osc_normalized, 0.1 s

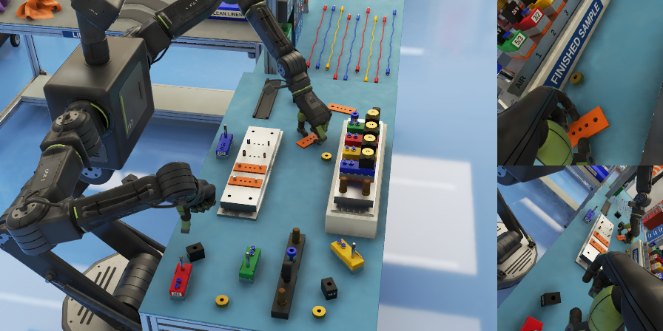R 349 -351 133, 1 1 -100, -4 100 1, 25, tips 16 19 107, 16 75 108, 6 43 74, -10 40 66, -21 39 60. L 546 163 -1, 0 0 -100, -78 62 0, 16, tips 17 -25 107, 17 -67 108, 7 -44 65, -10 -41 58, -22 -41 53. Base. Camera 722 -1368 1122, -18 77 -62, 98 21 -3

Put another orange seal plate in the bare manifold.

[-0.002, 0.000, 0.001, 0.000, 0.000, 0.000, 0.47, 0.000, 0.000, 0.000, 0.000, 0.000, 0.000, 0.000, 0.000, 0.000, 0.000, 0.000, 0.000, 0.000, 0.000, 0.000, 0.001, 0.001, 0.028, 0.000, 0.000, 0.000, 0.98, 0.000, 0.000, 0.000, 0.000, 0.000, 0.000, 0.000, 0.000, 0.000, 0.000, 0.000, 0.000, 0.000, 0.000, 0.000, 0.000, 0.000, 0.000]
